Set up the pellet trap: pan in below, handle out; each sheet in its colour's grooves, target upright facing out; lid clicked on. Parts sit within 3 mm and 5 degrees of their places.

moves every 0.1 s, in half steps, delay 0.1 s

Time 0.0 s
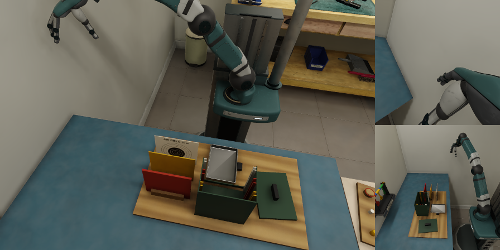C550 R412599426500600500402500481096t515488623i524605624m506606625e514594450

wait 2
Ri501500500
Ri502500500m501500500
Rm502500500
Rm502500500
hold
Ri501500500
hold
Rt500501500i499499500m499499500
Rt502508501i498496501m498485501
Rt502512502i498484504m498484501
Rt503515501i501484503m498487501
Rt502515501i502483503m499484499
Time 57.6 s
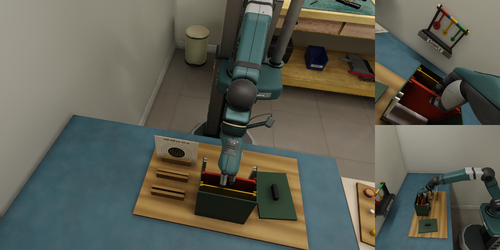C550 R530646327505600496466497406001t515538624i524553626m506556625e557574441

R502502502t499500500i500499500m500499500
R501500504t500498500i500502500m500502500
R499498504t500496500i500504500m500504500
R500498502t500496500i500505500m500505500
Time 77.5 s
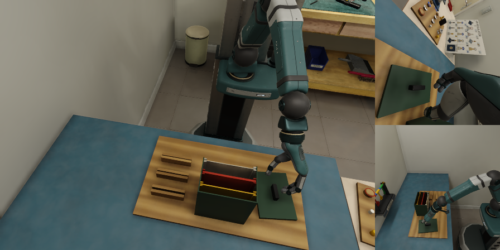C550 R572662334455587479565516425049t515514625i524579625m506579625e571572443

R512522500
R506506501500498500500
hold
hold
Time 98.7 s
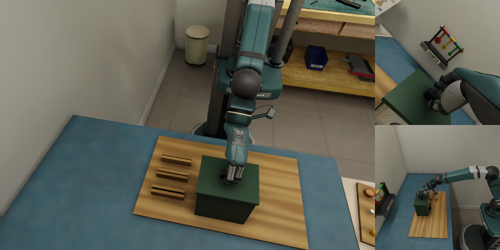C550 R530637326490598484482482403021t515529624i525565626m508565626e559571447

Rt500496500i499503500
R500492502t500494500i500506500m499506500
R501472504498500500500t500483500i500517500m499518500
R504450519494502501500t500481500i500519500m500519500
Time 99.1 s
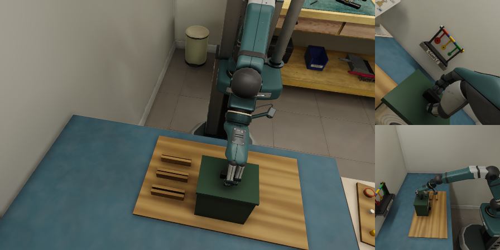C550 R530636326490598484482482403037t515521624i524573626m507573626e559571447

R511438547485502501500t500486500
R516438575479504502500
R521450590475504501500
R521464590475504501500
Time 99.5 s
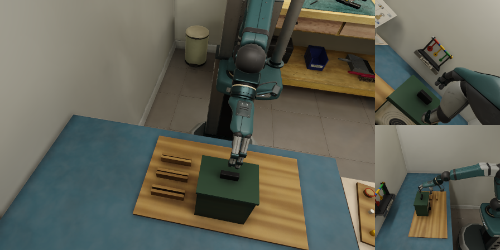C550 R533623337489595471480470407070t515504624i524589626m507589625e562566461

R516476571480504500500
R511486545488502500500
R504496519496500501500
hold
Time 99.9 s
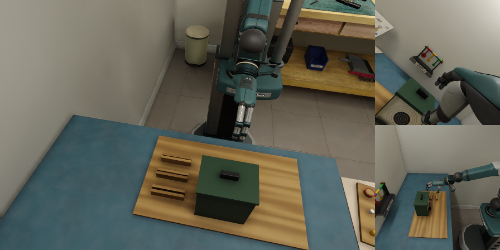C550 R536618350488590459478457412070t515504624i524590626m507589625e568562480

hold
hold
hold
hold
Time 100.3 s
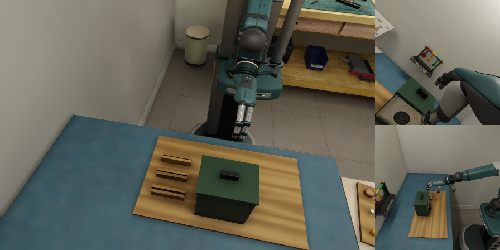C550 R536618350487590459478457412070t515504624i524590626m507589625e568562481

R500500500
hold
hold
hold
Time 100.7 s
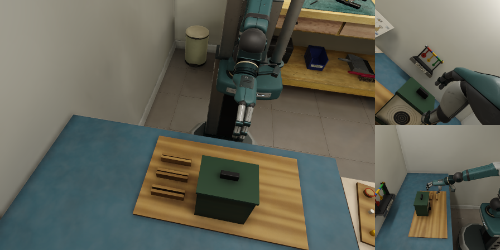C550 R536618350487591459478458412070t515504624i524590626m507589625e568562481

hold
hold
hold
hold
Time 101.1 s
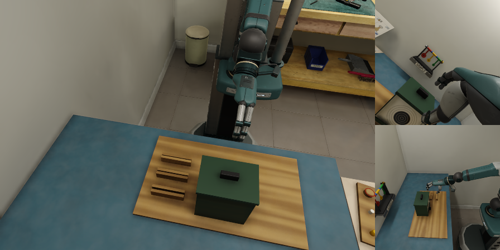C550 R536618350487591459478458412070t515504624i524590626m507589625e568562481

done
